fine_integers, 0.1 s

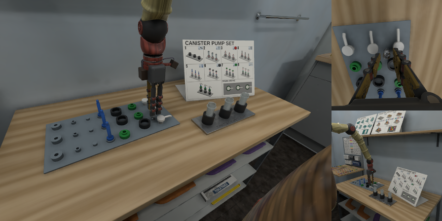R 631 76 65, 0 0 -100, -98 -19 0, 35. Base. Camera 156 201 397, 76 -29 -57, -32 -95 6
63120,7627,6455,24196,-19989,-3,3458,0,0,0

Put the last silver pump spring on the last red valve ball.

63055,7601,5834,24208,-20000,36,3459,5,3,2
